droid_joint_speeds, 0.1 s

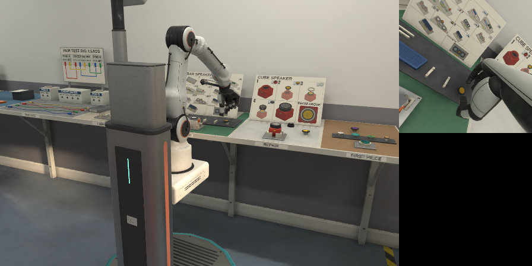R joints 2 4 116 5 27 -24, 633 17 63, 2 0 -100, 100 10 2, 24, tips 23 35 155, 23 99 157, 9 62 106, -14 57 93, -31 55 84. Torso joints 350. Base. Camera -1022 -698 493, 85 45 -29, 47 -88 0

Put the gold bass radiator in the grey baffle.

[0.05, 0.10, -0.10, 0.07, 0.01, -0.11, 0.83, 0.000, 0.000, 0.000, 0.000, 0.000, 0.000, 0.000, 0.000, 0.000, 0.000, 0.000, 0.000, 0.000, 0.000, 0.000, 0.000, 0.000, 0.000, 0.00]
